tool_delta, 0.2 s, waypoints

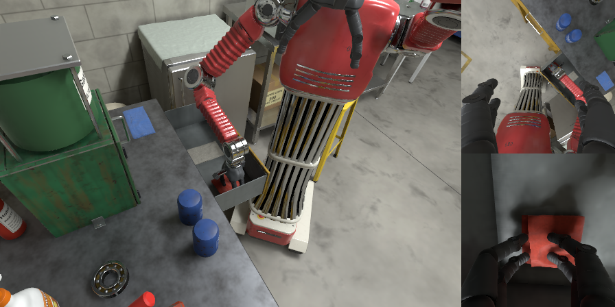R 66 942 653, 0 100 1, -58 -1 81, 30, tips 18 -23 147, 18 23 147, -18 23 147, -18 -23 147. L 199 264 527, 0 100 0, -96 0 27, 126, tips 18 74 147, 18 -74 147, -18 -74 147, -18 74 147. Camera 1654, 5 75 66, 100 -7 0

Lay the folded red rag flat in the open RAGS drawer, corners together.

R500500502500500500501i500500500m500500500 L500500500500500500500
